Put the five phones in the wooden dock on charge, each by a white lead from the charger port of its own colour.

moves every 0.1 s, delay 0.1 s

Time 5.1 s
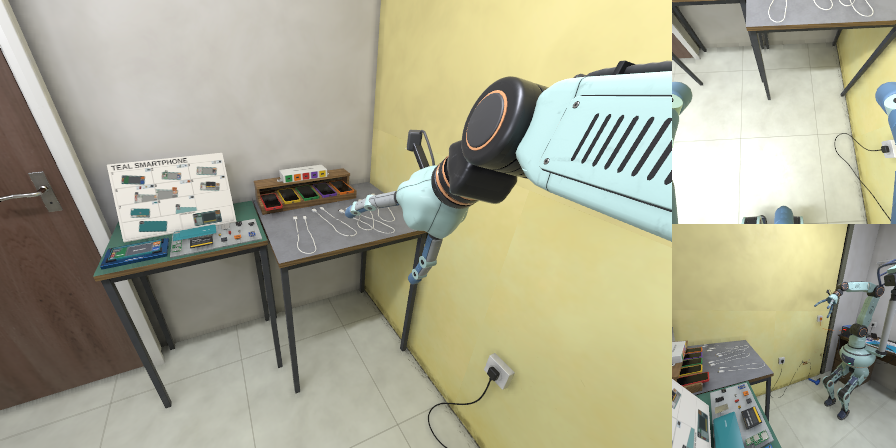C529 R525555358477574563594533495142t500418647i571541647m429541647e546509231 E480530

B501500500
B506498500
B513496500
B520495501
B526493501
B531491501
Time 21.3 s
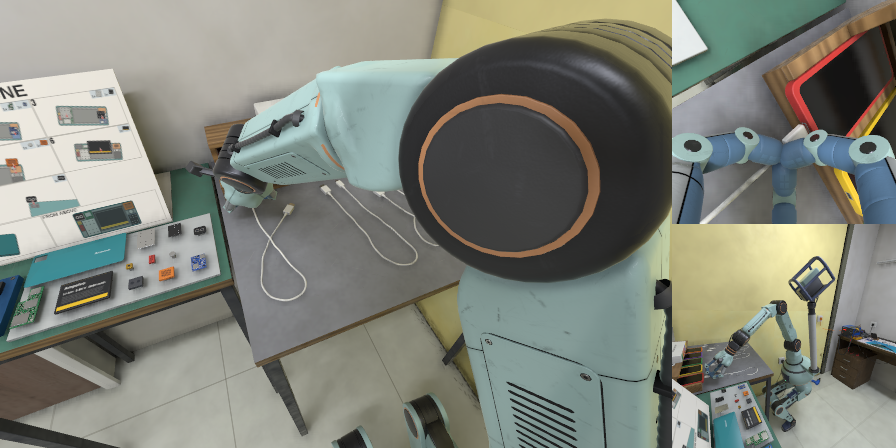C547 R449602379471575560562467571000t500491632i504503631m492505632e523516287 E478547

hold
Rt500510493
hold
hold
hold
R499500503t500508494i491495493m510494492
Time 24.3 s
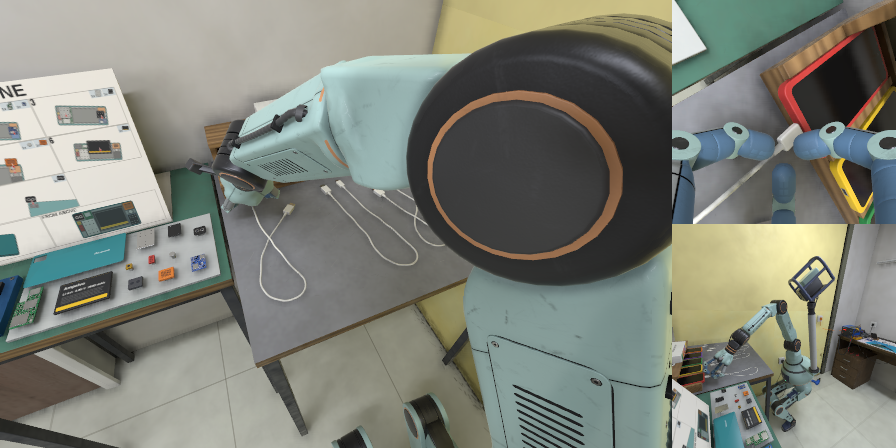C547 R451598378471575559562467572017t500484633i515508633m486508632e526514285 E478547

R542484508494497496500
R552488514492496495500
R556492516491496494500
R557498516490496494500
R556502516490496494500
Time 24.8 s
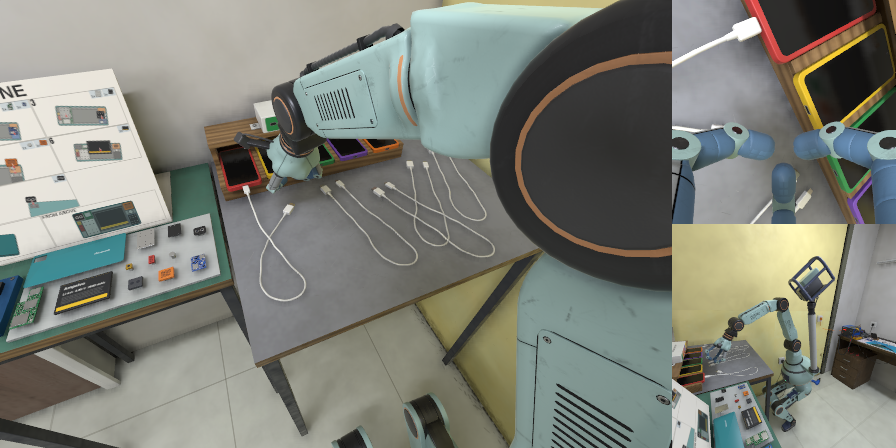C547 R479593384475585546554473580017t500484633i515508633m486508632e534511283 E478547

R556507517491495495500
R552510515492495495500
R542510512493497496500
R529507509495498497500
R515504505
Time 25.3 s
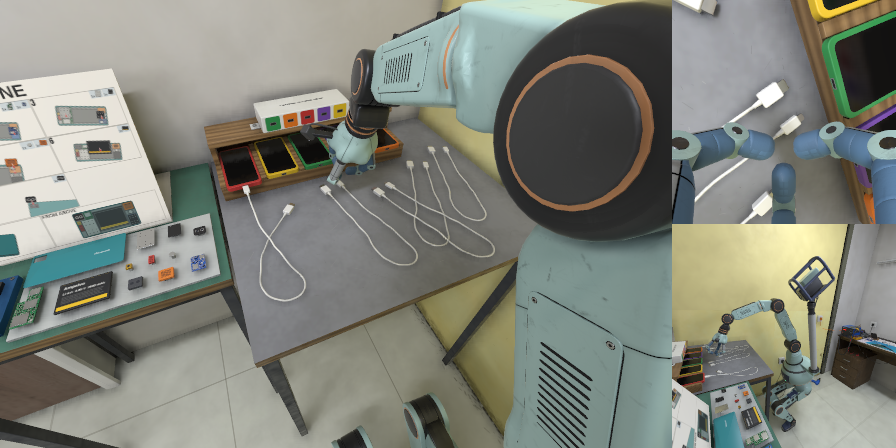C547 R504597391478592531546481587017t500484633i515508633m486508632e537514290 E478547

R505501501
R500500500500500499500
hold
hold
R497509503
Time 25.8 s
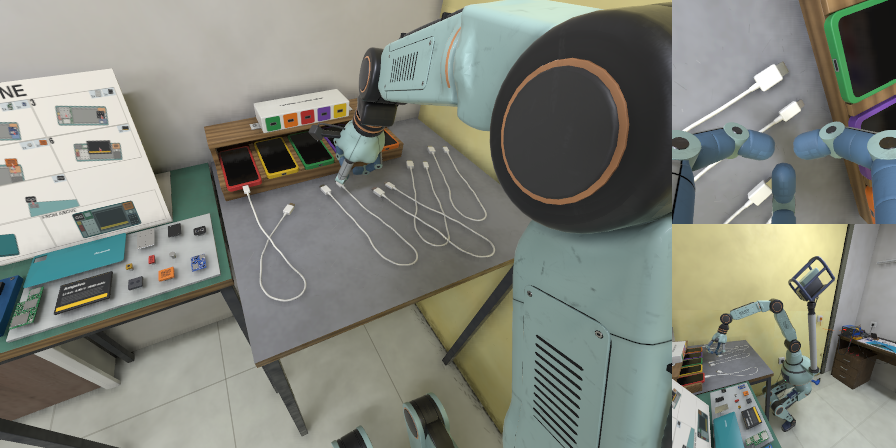C547 R505598391479593531546481587017t500484633i515508633m486508632e537515291 E478547

R495518507
R493524509
R494526509
R496522505
R499515502
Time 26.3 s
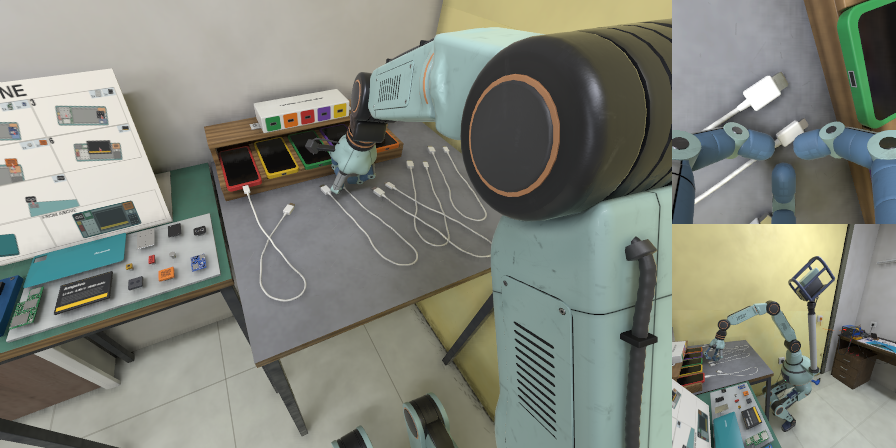C547 R502610395479593531546482587017t500484633i515508633m486508632e535519297 E478547

R500507500
hold
hold
R500502500t500505500i495498500m504498500
R500504500
R500505500t500505500
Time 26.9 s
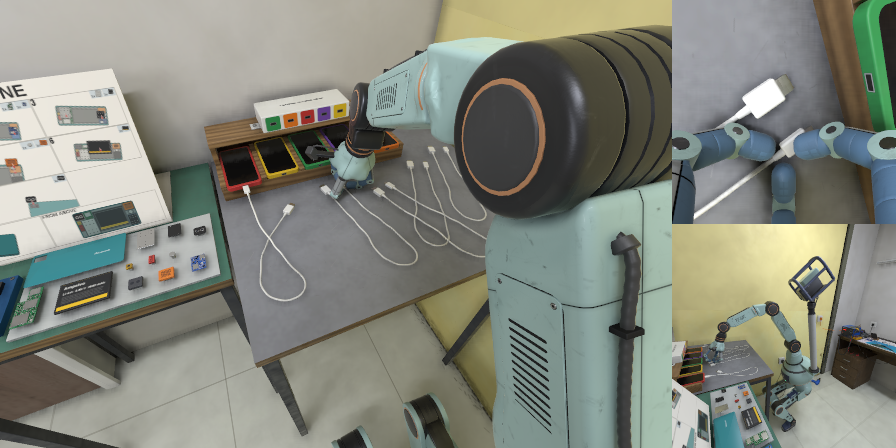C547 R502611395479593531546481587013t500487632i513507633m487507632e535519298 E478547

R501506500500499500500t500504501i495497500m504498501
R501507500t500504500m504498500
R500508500t500499500m499500500
Ri496497501
hold
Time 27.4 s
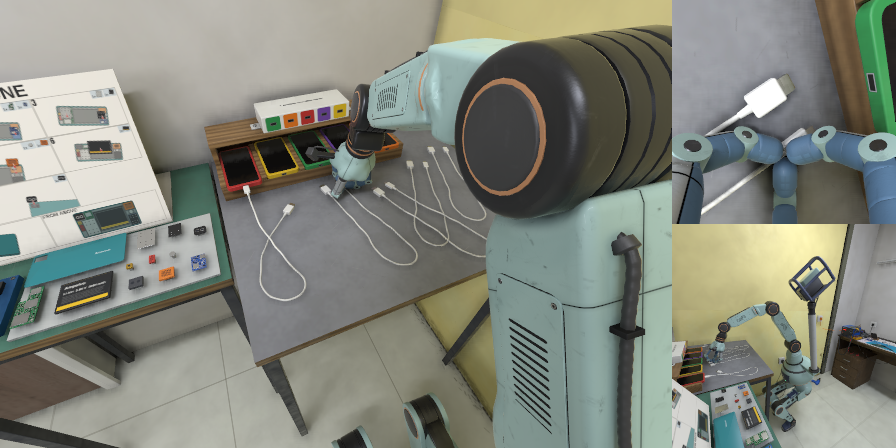C547 R502612396479592532545481587005t500490633i509505631m490506632e535519298 E478547

hold
Ri498499502
Ri498499503
hold
R501508500t500501500i501501502m501499500
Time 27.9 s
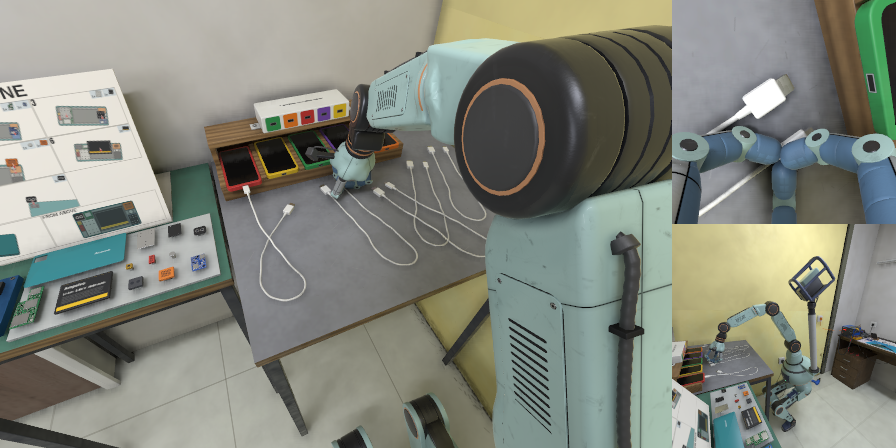C547 R502612396479593532545481587003t500489632i504503630m490506632e535519298 E478547

Rt500504498i498499499m505496497
R501507500t500508495i493496495m510494493
R500503500t500509494i490494493m512492491
R500499500
R500494501
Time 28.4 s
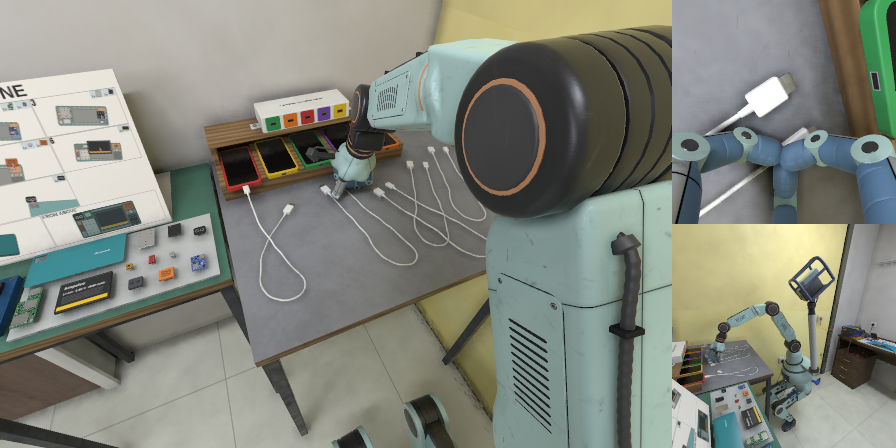C547 R503612395479593531545481587001t500490631i504503629m492506631e535519298 E478547

R500489500t500508496i492495495m509494493
R500485500t500507497i494497496m507495495
R500483500t500507496
R500489500i493496495m508494494
R500496500
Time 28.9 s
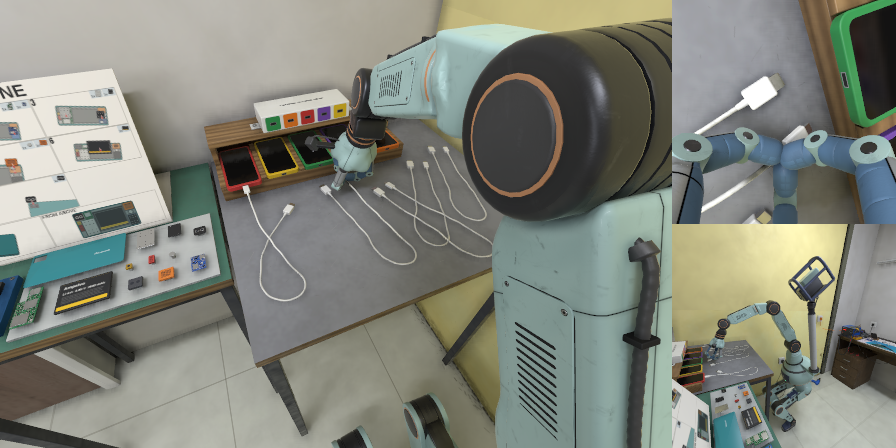C547 R503605395479593531545481587000t500491632i504503630m492506632e536518296 E478547

hold
hold
R493492496502502501500
R484484491504503502500
R472477483507504503500
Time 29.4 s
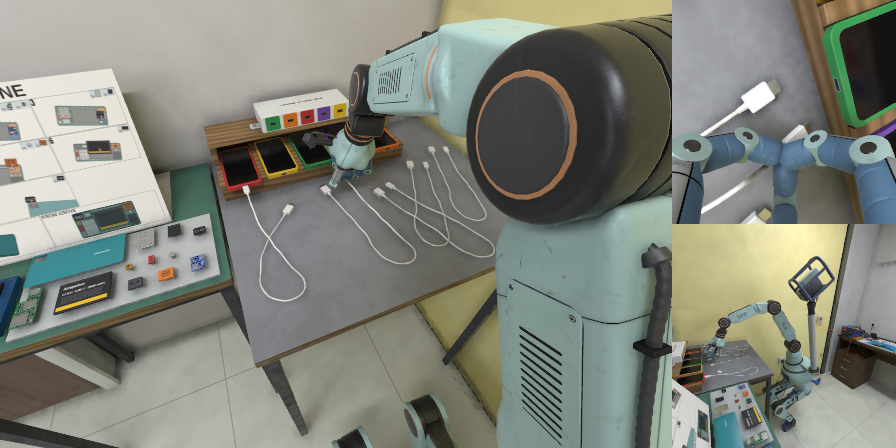C547 R499601393478591534548479585000t500491632i504503631m492506632e536516292 E478547

R463477478509505505500
R456484473511507506500
R454496474511507507500
R461507485509505506500
R472515498505503504500
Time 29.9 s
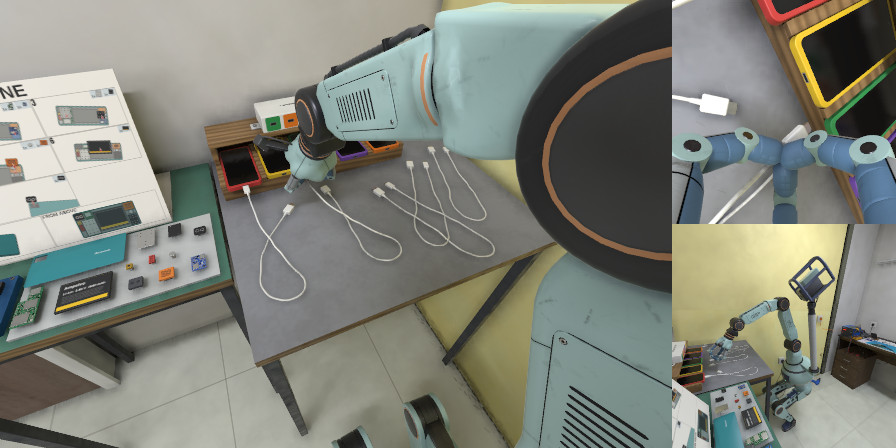C547 R477595382475581553559470575000t500491632i504503631m492506632e535510281 E478547

R483518507502501502500
R491516510501500501500
R497509507
hold
hold
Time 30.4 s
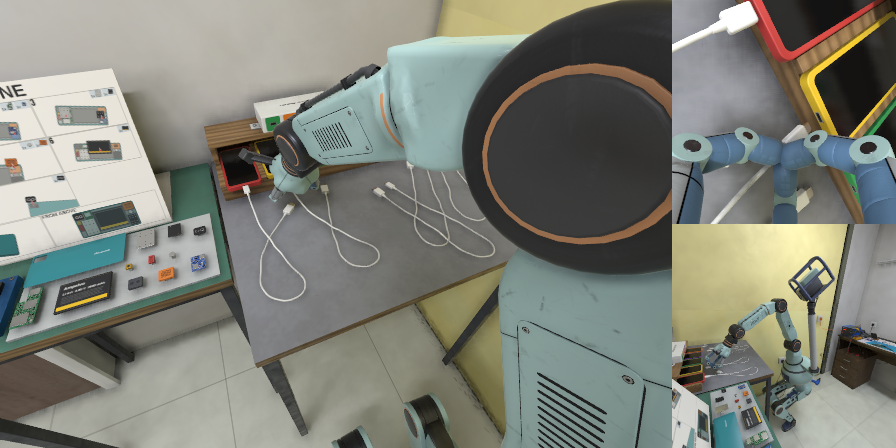C547 R472602385474579555561469573000t500491632i504503631m492506632e531513285 E478547

hold
R500500502502500501500
R499500504503499503500
R499500505503499502500
R498500505503500502500
R497500505
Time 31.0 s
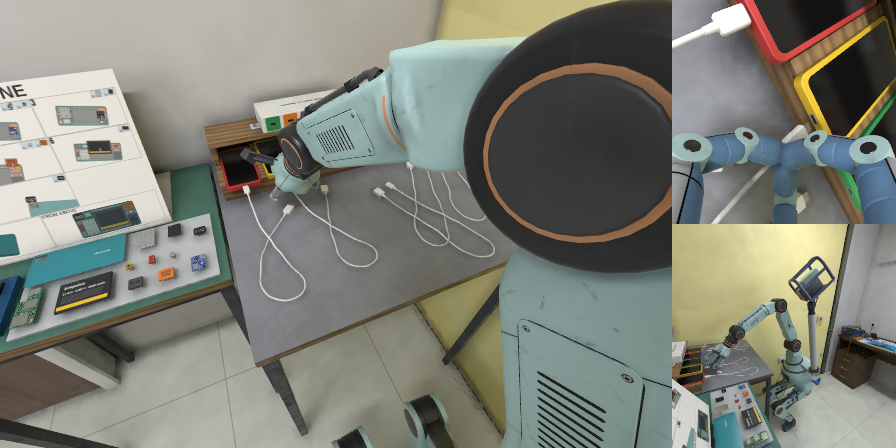C547 R472602387471576558561468573000t500491632i504503631m492506632e531513286 E478547

R498500505
R498500505
R498500505
R498500504t500508495i492495494m510494493
Rt500509494i491494492m511493491
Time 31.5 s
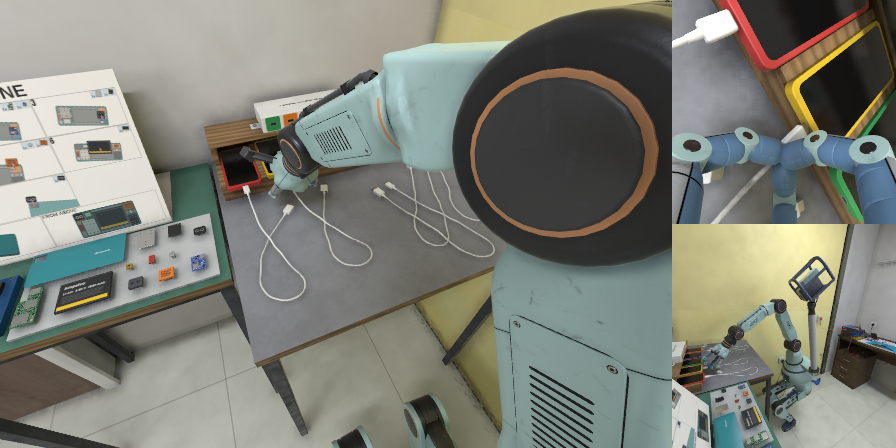C547 R471602389470575559561468572000t500491632i504503631m491505632e531514287 E478547

Rt500510493i490494491m513493490
hold
hold
R498500504
R497500506
R496500509
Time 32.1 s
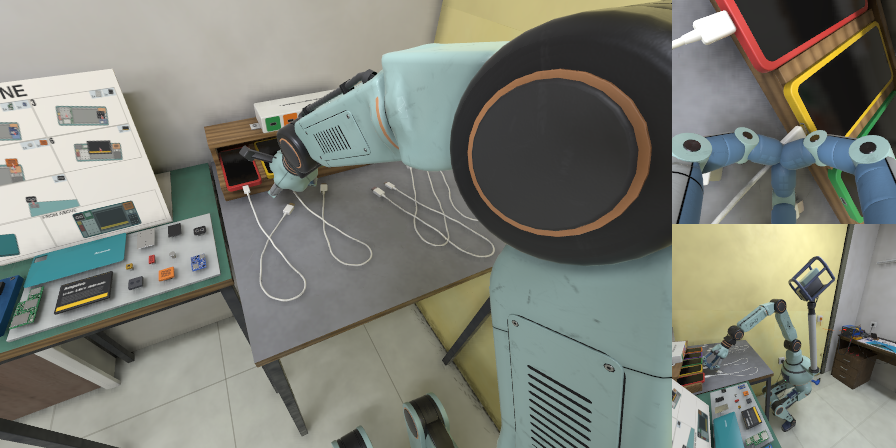C547 R470601390470575559561468572000t500491632i504503630m491505632e530514288 E478547

R496501510
R497501508
R497500507
R499500502
R501501498
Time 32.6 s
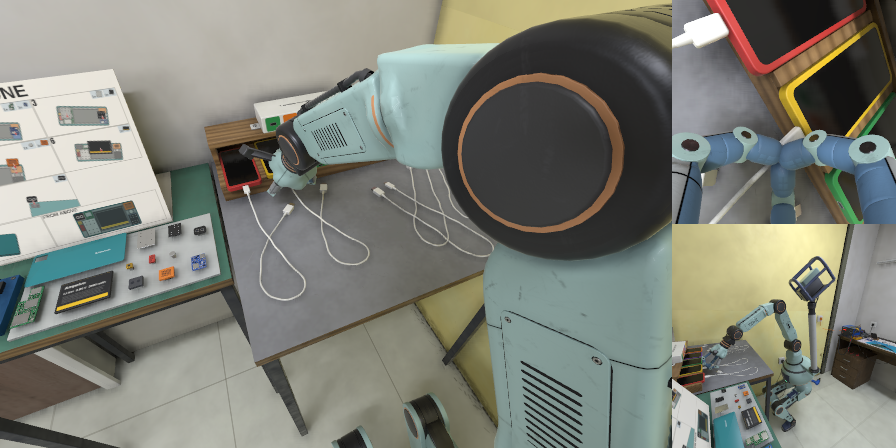C547 R470601391470575559561468572000t500490632i504502630m491504631e530515288 E478547

R501501498
Rt500509494i491494493m511494492
R500500499t500507496i493495495m509495494
hold
Rt500507495
Rt500504496i497497496m505497495
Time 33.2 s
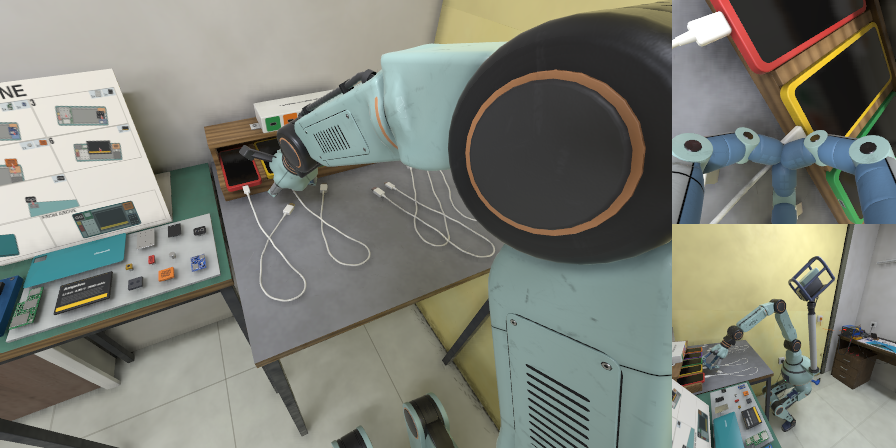C547 R470602390470575559561468572000t500491633i504503631m492505632e530514287 E478547

Rt500497499i504502500m499500499
Rt500493500i509505501m495503500
Rt500492501i510505502m494503501
hold
Rt500498500
hold
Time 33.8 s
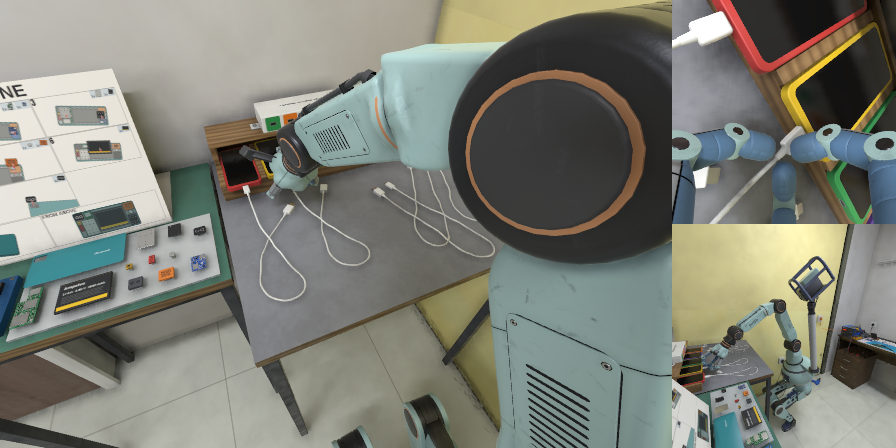C547 R470602390470575559561468572017t500483633i514508632m486508633e530514287 E478547

hold
hold
R503490496499500500500
R508482493497503499500
R518484493491511498500
R526493495485519498500
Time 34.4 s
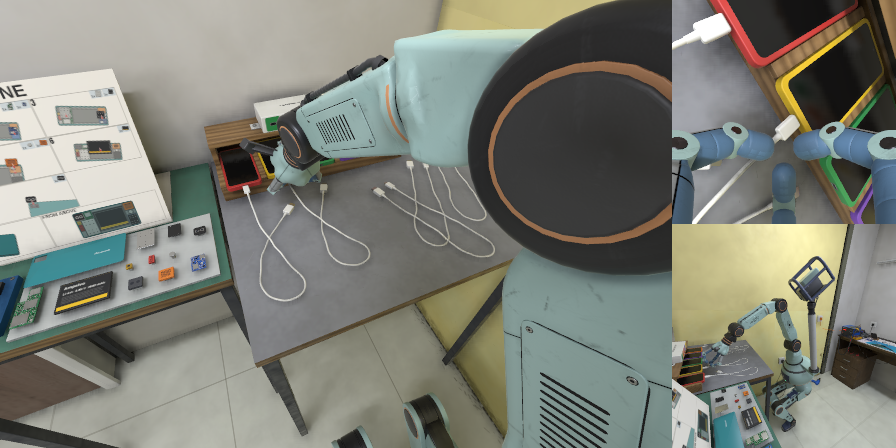C547 R474596388475579556566472570017t500483632i515508633m486508633e532513284 E478547

R531499497483524497500
R532502498484525496500
R527503498487522495500
R521503499491518495500
R511502500496510497500
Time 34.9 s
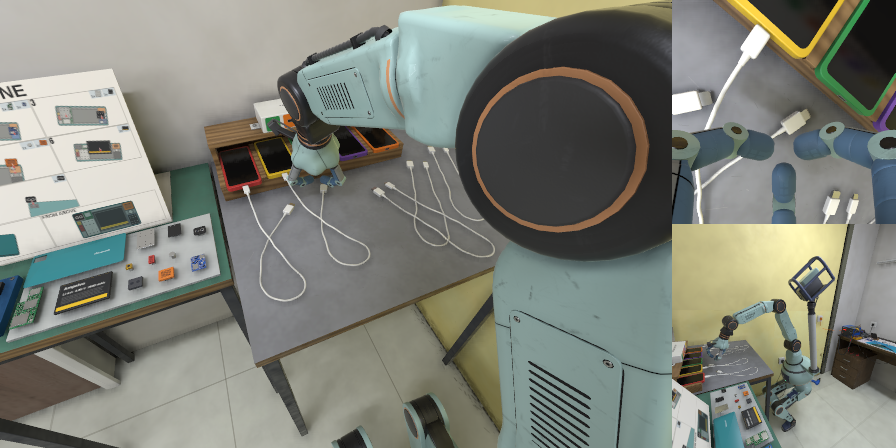C547 R490597385500592538588482543017t500483632i515508633m486508633e531515288 E478547

R504501500
hold
hold
R500509504499499500500
R500518508499497500500
R499524511500497500500
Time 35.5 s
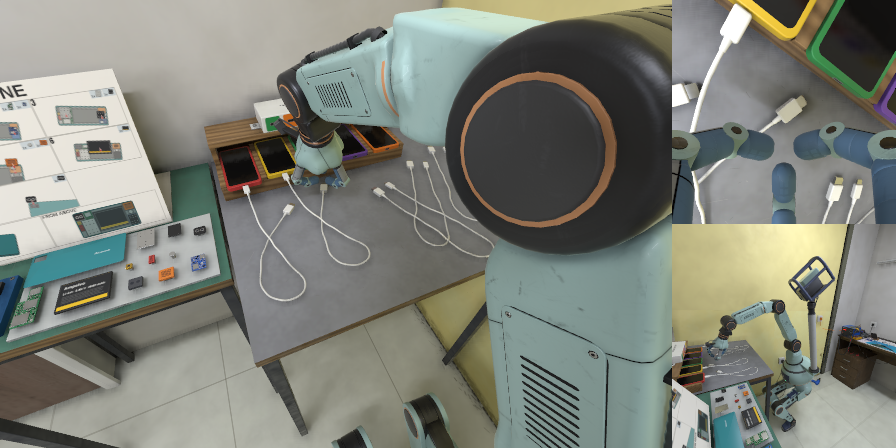C547 R491600387502593537589482542017t500483632i515508633m486508633e530517291 E478547

R499525510501497500500
R499521506
R500515502500499500500
R500508500
hold
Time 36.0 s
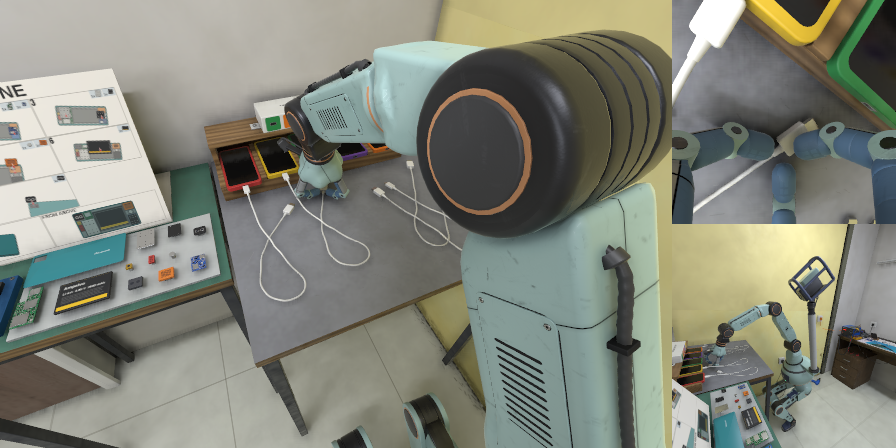C547 R491611390501593537587481545017t500483632i515508633m486508633e528520295 E478547

hold
hold
R500502500t500506500i496498500m505497500
R500504500
R500505500i496498500
R500506500i496498500
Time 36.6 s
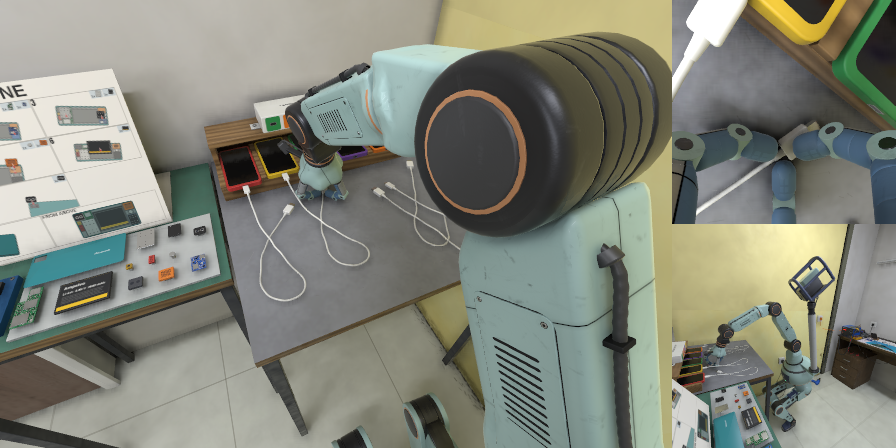C547 R491611390500593537587481545011t500488633i514508632m489507633e528520295 E478547

R500507500t500499499i496498500m500499499
R500508500t500501499i500500501m501499499
Rt500503498i498499499m504497497
Rt500504498i497499499m505496497
hold
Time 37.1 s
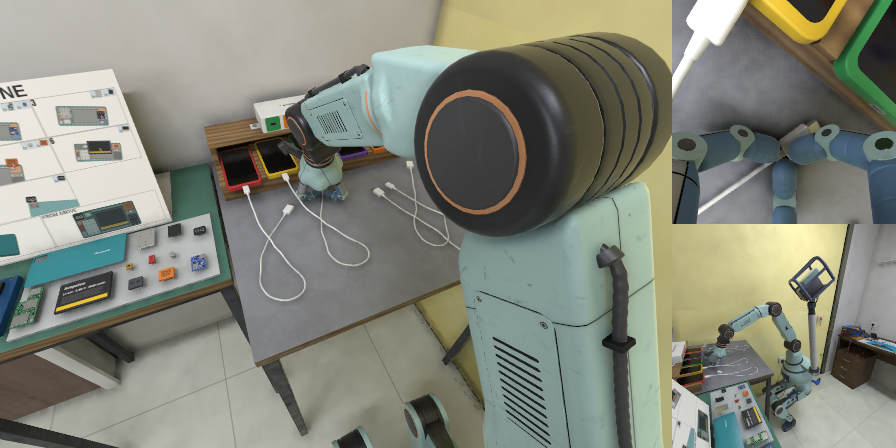C547 R491612390500593538587481545009t500488632i511506630m490507632e528520296 E478547

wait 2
R500506501i498499501m503498498
R500505501t500502499i497498501m504498498
R500502501t500503499
R500498501i496498500m505497496
R500494501t500504498i497498500m506496496
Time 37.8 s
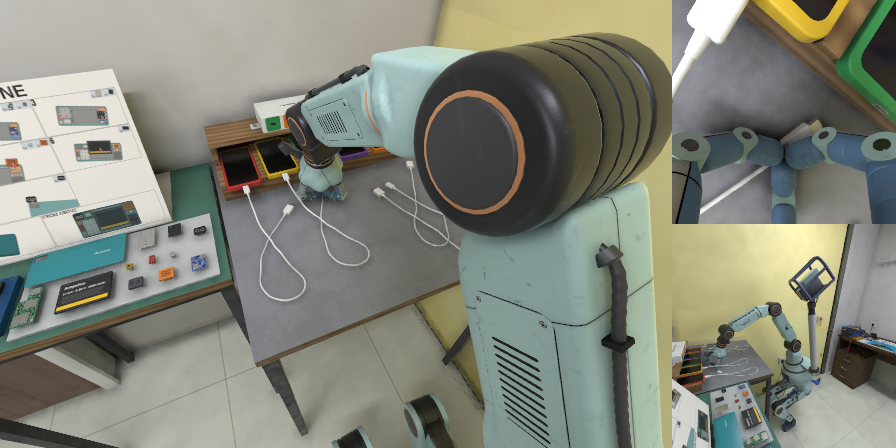C547 R491612390501593537587481546002t500491631i507504628m492505631e528520296 E478547

R500490500t500505497i496498499m507495495
R500485500t500506497i496497498m508495494
R499483500
R500488500i496497498m509494494
Rt500506496
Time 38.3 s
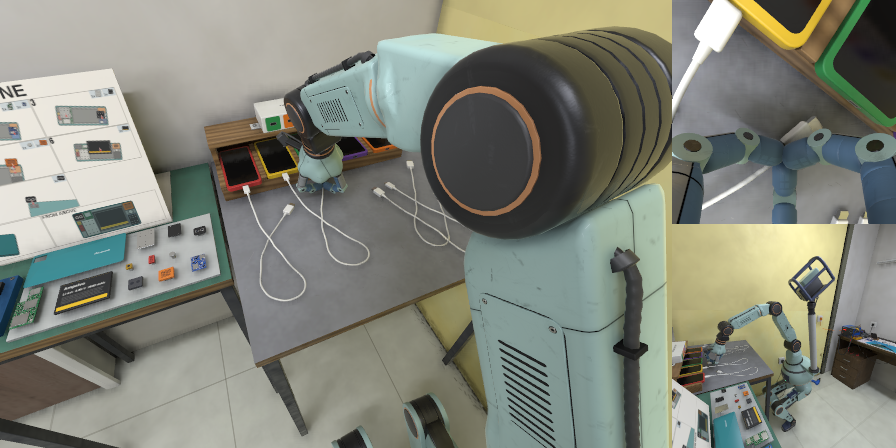C547 R491605390501593537587481546001t500492632i506504629m493505632e529518294 E478547

Ri495497497
hold
hold
hold
R502488503500499500500
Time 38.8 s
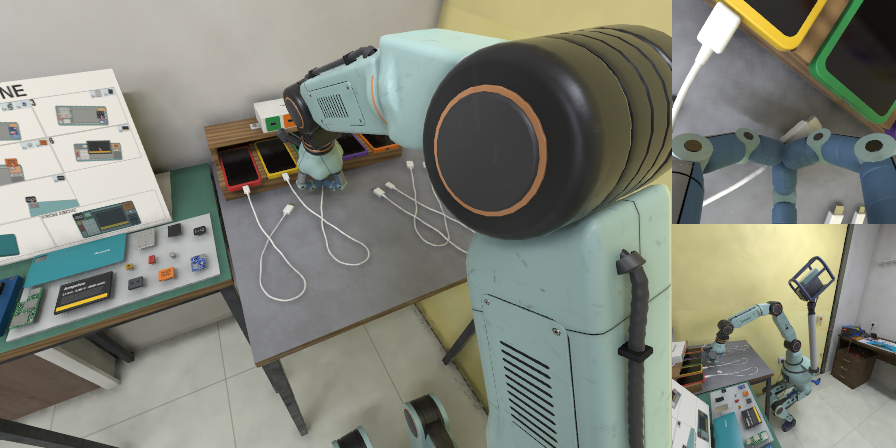C547 R491605390501593537587481546000t500491632i506504629m493505632e529518294 E478547

R505474507501497500500
R510460514502493501500
R515454521503490501500
R522459532504485501500
R527468541506481501500
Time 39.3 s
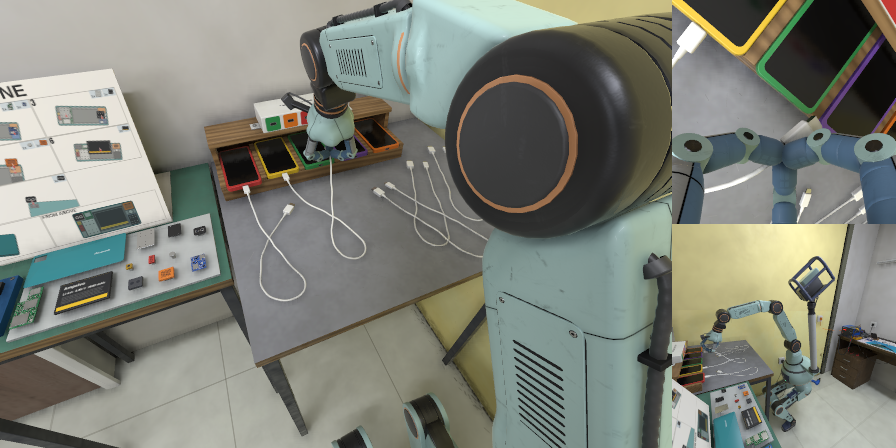C547 R498585400493591541579480558000t500491632i506503629m493505632e533517294 E478547

R526479544507482501500t500508495i494496496m511493492
R521488541507485501500t500509494i492496494m512493490
R509499533505491500500t500510493i491495493m513492489
R498506522502496500500t500510493
R496506512
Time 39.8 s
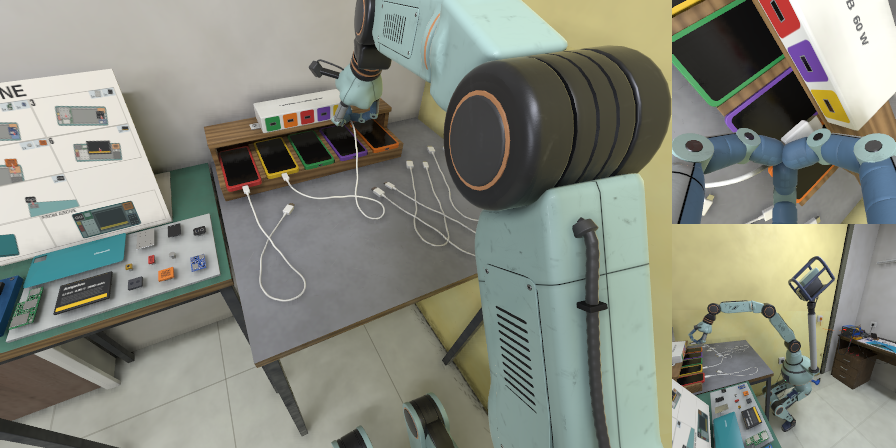C547 R505580419482587545564475573000t500492632i506504630m493505633e535525306 E478547

hold
Rt500509494i493496495m512492491
Rt500507495i494497496m510493492
hold
Ri494496496
R499500501499501498500
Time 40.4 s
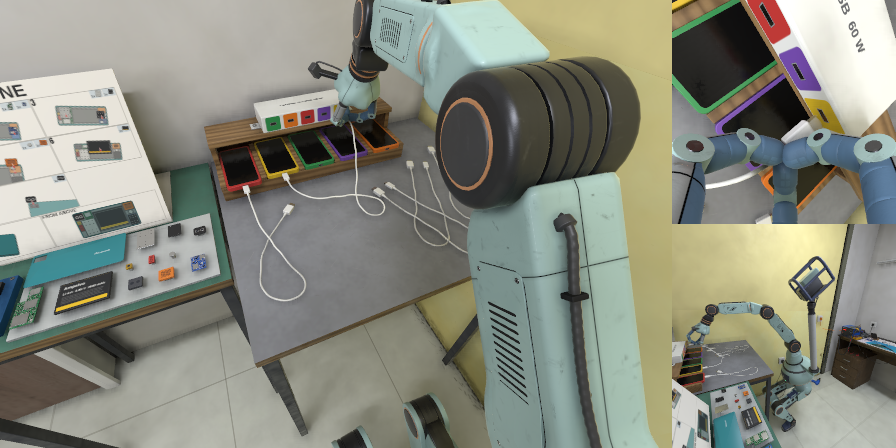C547 R505580420482587546564475573000t500492633i506504630m493505633e535526307 E478547

R498501503498502496500
R497501504498501496500
R498501504
R499500504
R498500504
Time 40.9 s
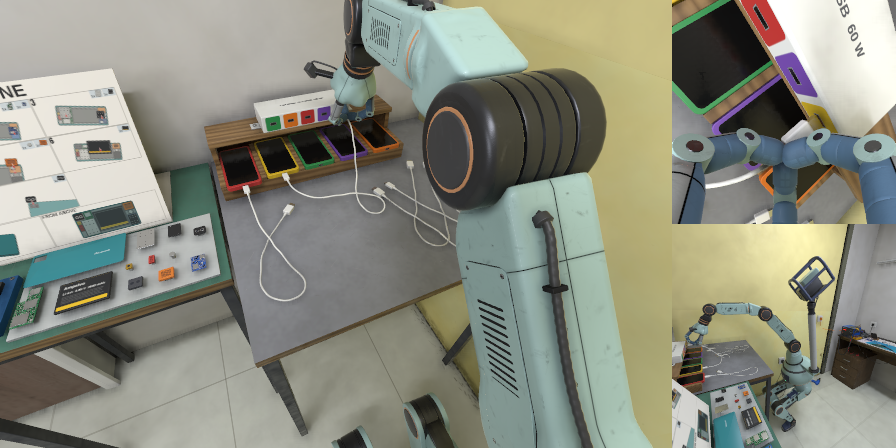C547 R504581422487589544564474572000t500492633i506504630m493505633e533530310 E478547

R498500504
R497500505t500509494i493496495m512493491
Rt500510493i492495493m513492489
R500501501t500511492i491495492m514492488
hold
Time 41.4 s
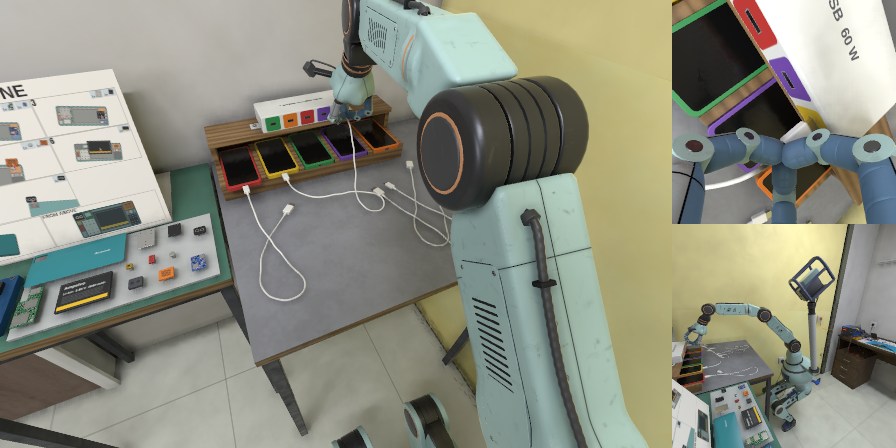C547 R504580423487589544564474572000t500492633i506503630m492505633e533531311 E478547

R499501501
Rm514491488
hold
hold
R498501504
R496501507
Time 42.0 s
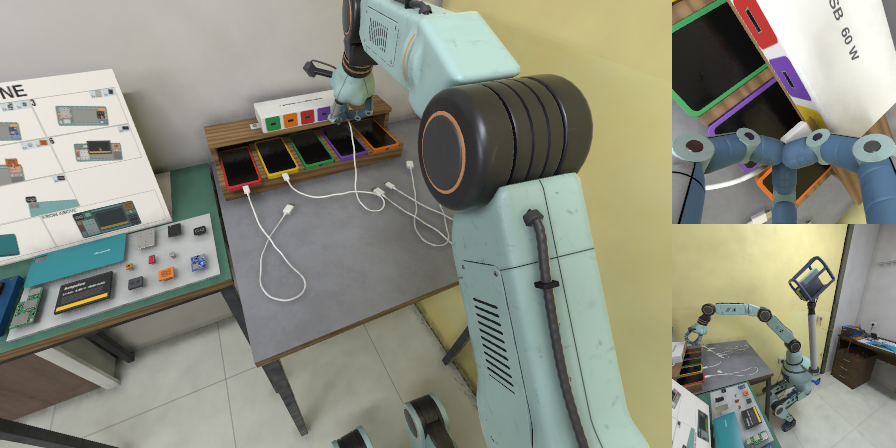C547 R504580423487589544564474572000t500492633i506503630m493505633e533531312 E478547

R495501509
R495502511
R495502512
R494503514
R493503517
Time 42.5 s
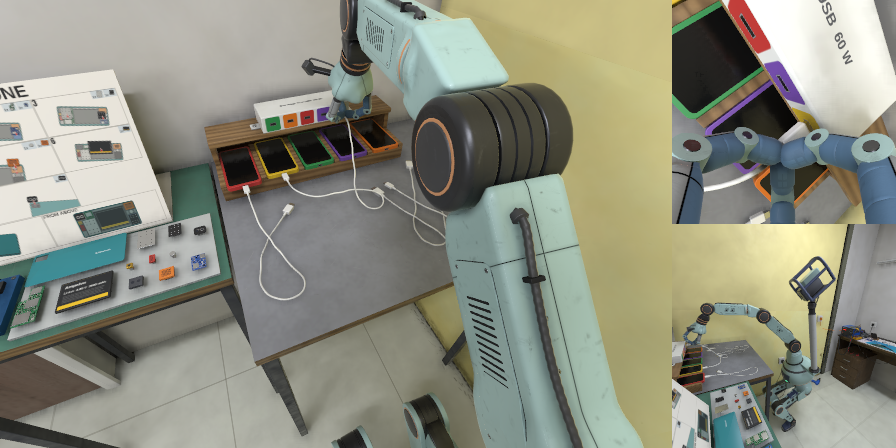C546 R503580425487589543564474573000t500490632i505502630m492503632e532534315 E478547

R492504518
R492506518
R493507516
R496507508
R499507500
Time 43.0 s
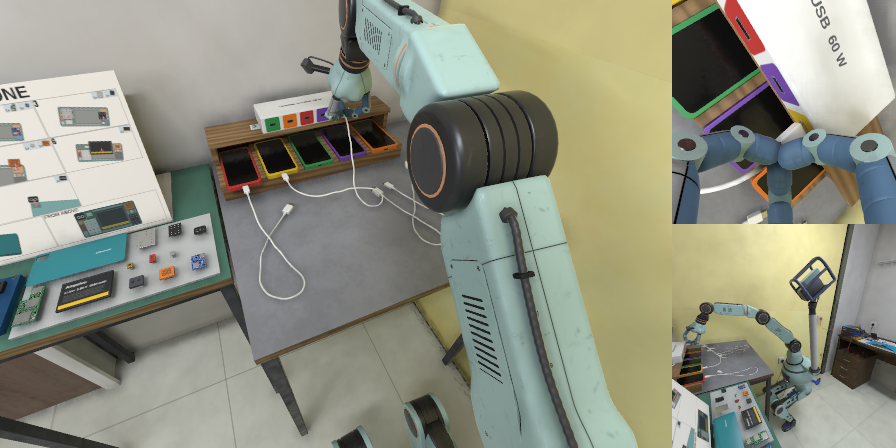C546 R503579426487589543563474573001t500489631i505501629m491501631e532534315 E478547

R500506500
R500504502500501500500
hold
hold
R498502506
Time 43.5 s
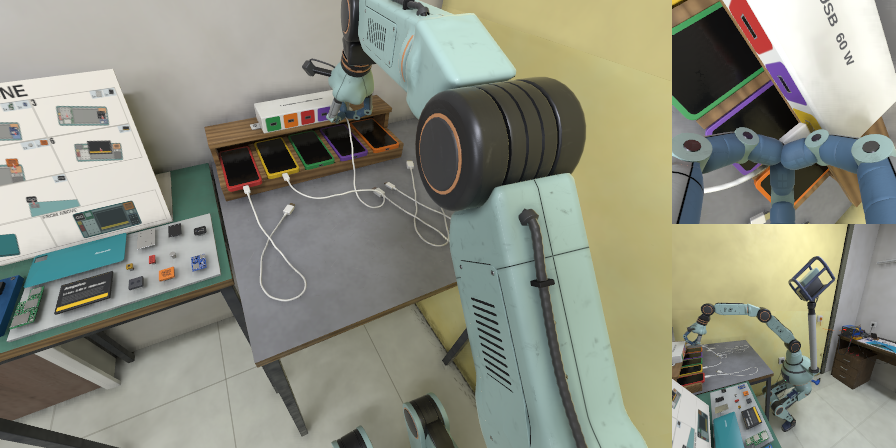C547 R503580424487589544564474572000t500491632i505503630m492503632e533532312 E478547

R497502508
R496502511
R495503513
R495505515
R494503516
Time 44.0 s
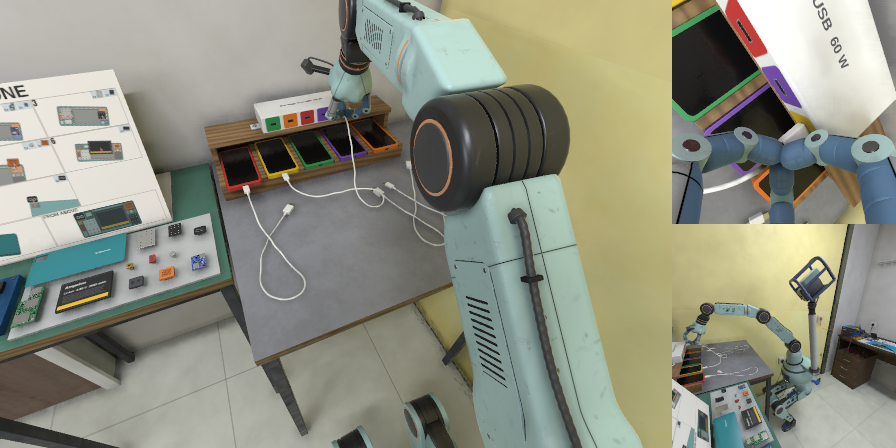C546 R502580425487589543564474572000t500490632i505502629m491502632e532535316 E478547

R493503519
R492503520
R491503520
R492503518
R498505505499500500500 B500500500
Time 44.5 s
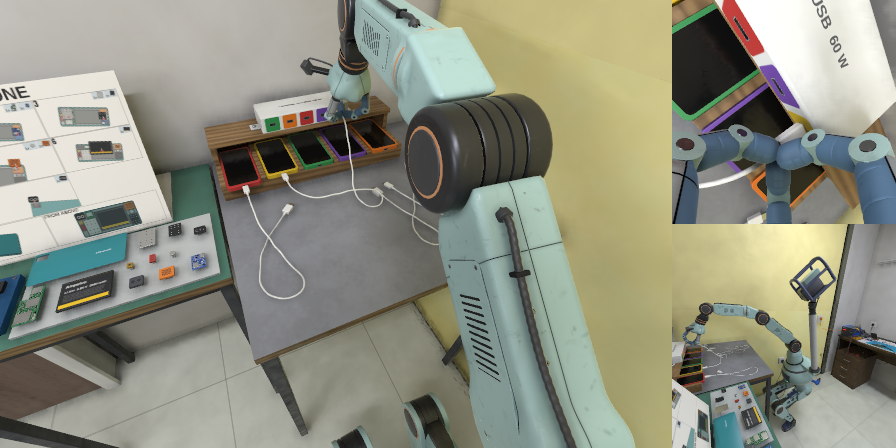C546 R502580427487590543563474573001t500487632i504500629m491500631e531537318 E478547

hold
hold
hold
hold
R496503511
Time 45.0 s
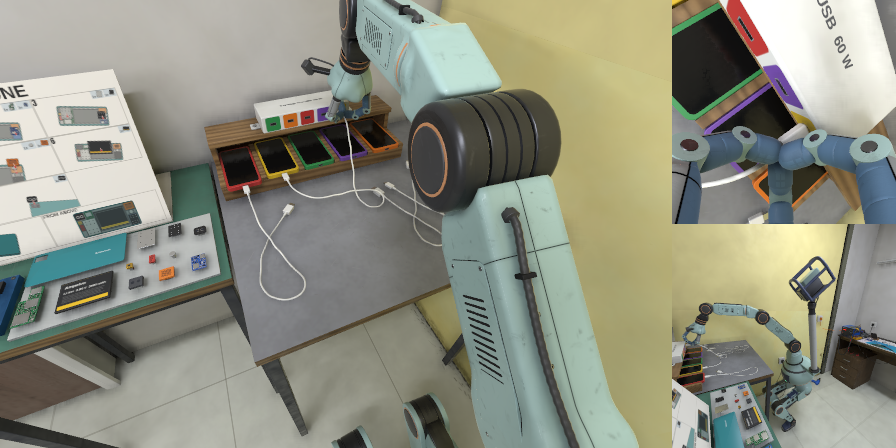C546 R503580425487590542563475573000t500489632i504502629m491502632e532535316 E478547

R495503514
R494503517
R493504519
R491504522
R490504525
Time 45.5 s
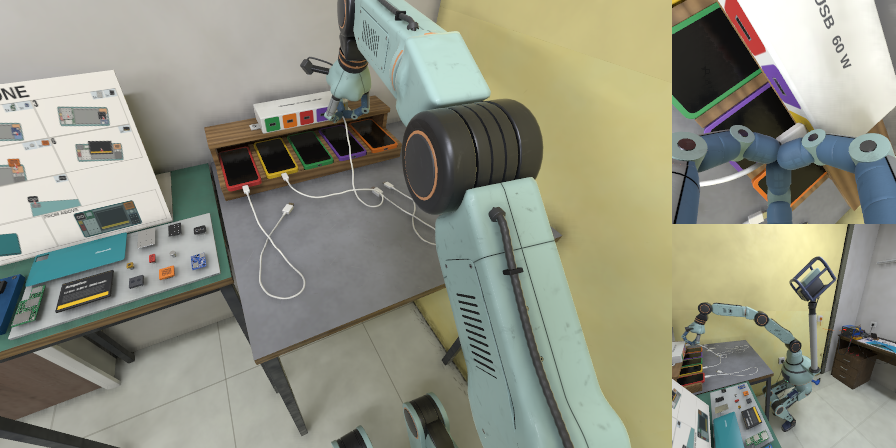C546 R502580427487591540563476574001t500487632i504501629m491500632e531541321 E478547

R498505506499500500500 B500500500
hold
hold
hold
hold
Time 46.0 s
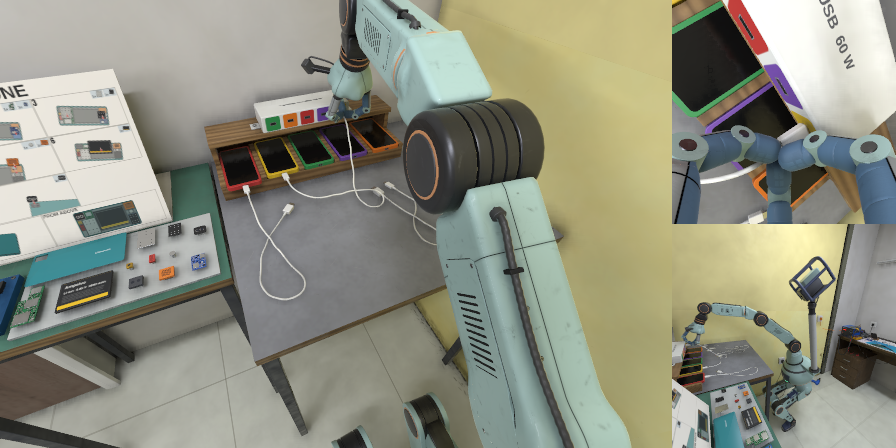C546 R503580426487591539562477575001t500488633i504502629m491501632e532539319 E478547

R498504507
R497504508
R496503511
R495503514
R494504516
R493504519
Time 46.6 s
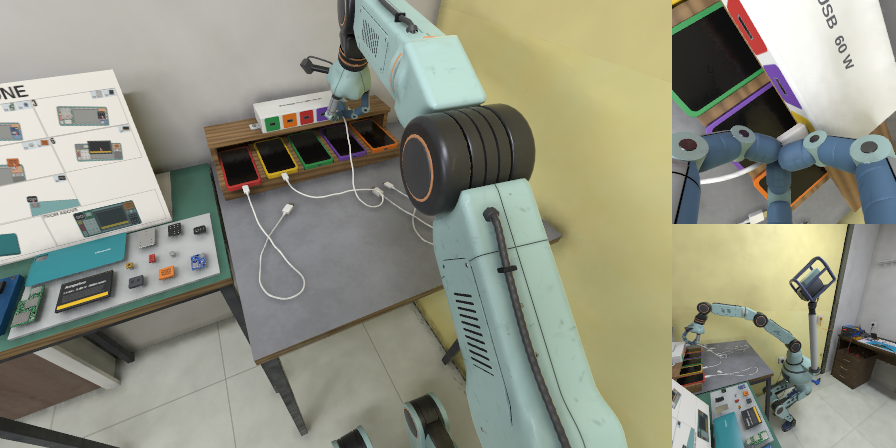C546 R502580427488592538562477575001t500488632i504502629m491500632e531542322 E478547

R491504521
R490504522
R497505505500500500500 B500500500
Rt500519492i495498496m515500491
hold
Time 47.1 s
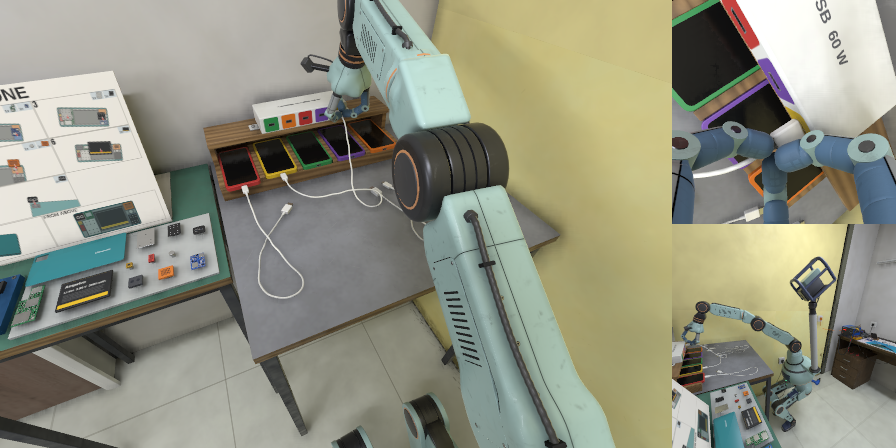C547 R503580426487592537560478577001t500487634i504502629m491501632e531543322 E478547

hold
Rt500516490i493495494m515495489
R499502502500500500500
hold
hold
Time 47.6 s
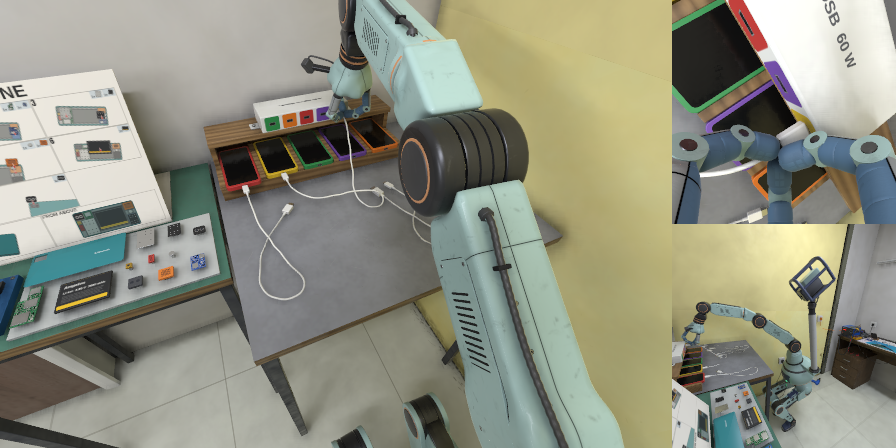C547 R503580425487592536560478577001t500489634i504503630m491502633e532542321 E478547

hold
R500501501500500500500
hold
hold
hold
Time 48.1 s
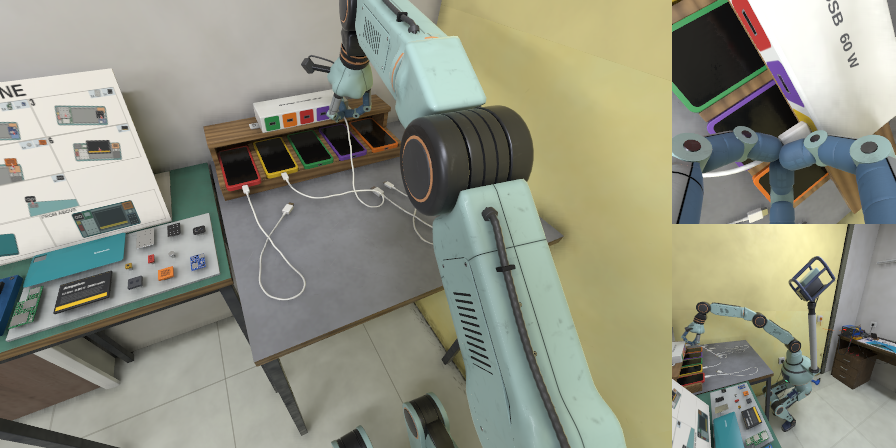C547 R503580425488592536560478577000t500490635i504503630m492503633e532541320 E478547

hold
R500500500
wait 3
Rt500513491m515493489
Rt500507494i498498497m508497494
Rt500498497i506503501m499502498
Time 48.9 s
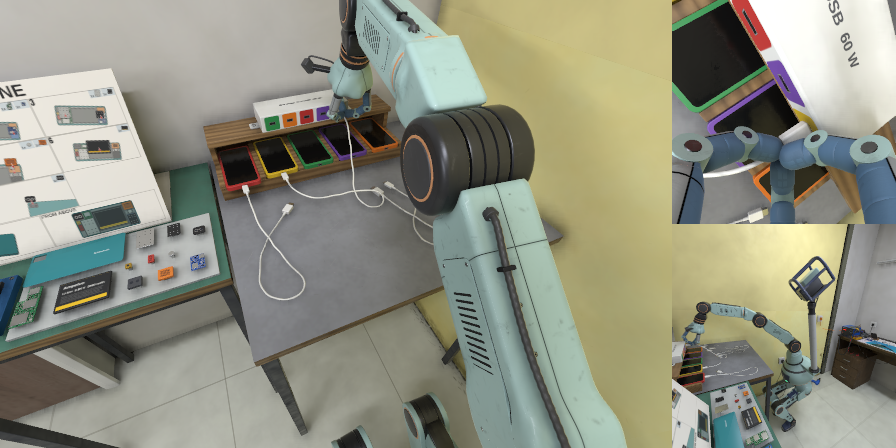C547 R503580425488592536560478577000t500490635i504503630m492504633e532541320 E478547

Rt500494498i510505502m494505500
Rt500493498i510506503m493505500
Rt500494500i510506504
Rt500498500i505503502m498501500
Ri504502502
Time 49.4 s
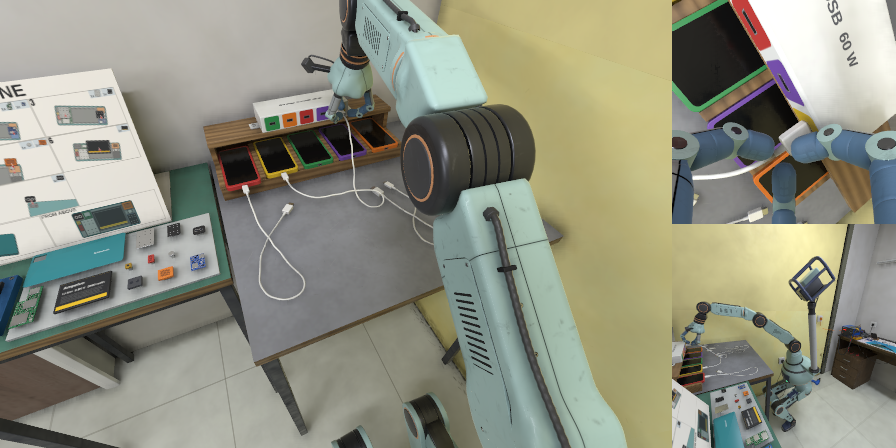C547 R503580425487592536560478577017t500483632i514508632m486508632e532541320 E478547

hold
Ri504502502
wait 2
R498504504505501503500
R498507506511501507500
R499507503512501508500i505502504
R500506501511500507500i506503505
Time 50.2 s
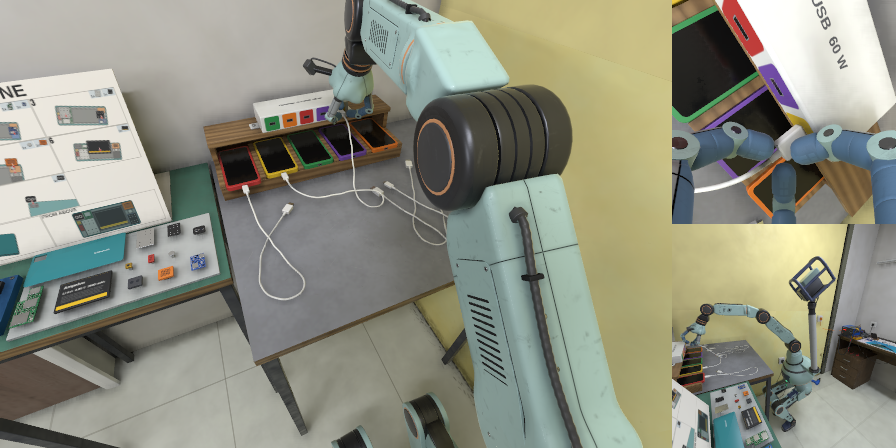C547 R502581427481585548563473573016t500483632i513507630m486508632e534531312 E478547

R500505500507500504500i506503505
Ri506503505
hold
hold
Rt500505500i497499501m504498500
Ri496498500
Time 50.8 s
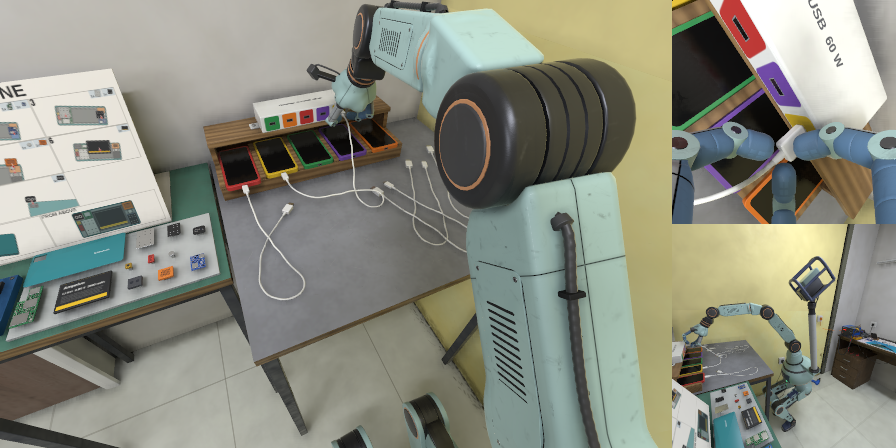C547 R502581426477581554564471571016t500484632i514508633m486508632e535527307 E478547

Rt500505500i496498500m504498500
Rt500500499i499500499m501499499
Rt500503497i496498497m505497496
hold
R500502501t500504497i497498499m506497496
